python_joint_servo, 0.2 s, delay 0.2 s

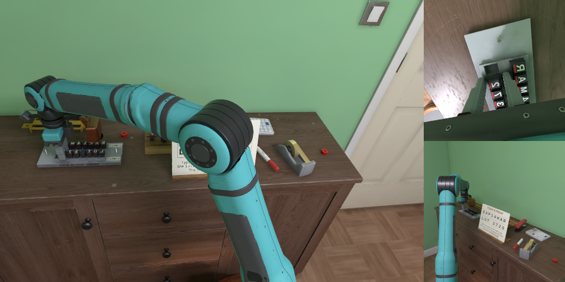R joints -57 21 85 0 73 142, 492 677 37, 0 0 -100, 99 10 0, 31. Camera -249 284 745, 76 -9 -64, -4 -99 9
arm.servo_j([-1.003, 0.375, 1.482, 0.003, 1.278, 2.471])
arm.gripper.move(0.031)

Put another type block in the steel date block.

arm.servo_j([-0.990, 0.345, 1.422, 0.004, 1.371, 2.342])
